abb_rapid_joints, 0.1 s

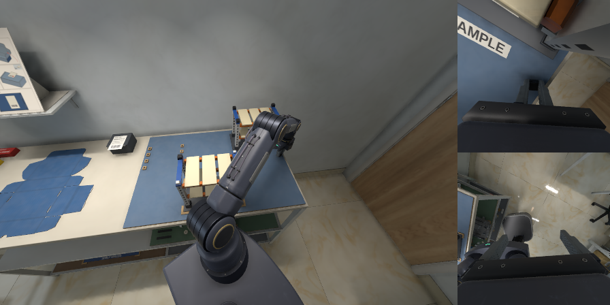R joints 11 3 18 82 -21 97 4, 390 -296 396, 0 0 -100, 0 -100 0, 110. L joints 6 61 -19 53 -4 61 71, 623 352 33, 0 0 -100, 100 -9 0, 18. Torso joints 575. Base. Head 53 49. Camera 21 63 726, 40 53 -75, 80 -61 0
T_ROB_R: MoveAbsJ [11.2,3.2,17.8,81.8,-21.0,97.1,4.4], vmax, fine, tool0;
T_ROB_R: g_MoveTo 110.0;
T_ROB_L: MoveAbsJ [6.4,61.3,-18.6,53.4,-3.8,61.3,71.4], vmax, fine, tool0;
T_ROB_L: g_MoveTo 17.9;
Set_torso [574.5];
Set_base [0.0,0.0,0.0];
Set_head [52.7,48.7];

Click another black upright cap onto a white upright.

T_ROB_R: MoveAbsJ [11.2,3.1,17.8,81.8,-21.0,97.1,4.4], vmax, fine, tool0;
T_ROB_L: MoveAbsJ [4.8,55.9,-19.2,57.0,-4.2,63.2,71.3], vmax, fine, tool0;
T_ROB_L: g_MoveTo 0.0;
Set_base [-0.3,0.0,0.0];
Set_head [52.6,48.7];
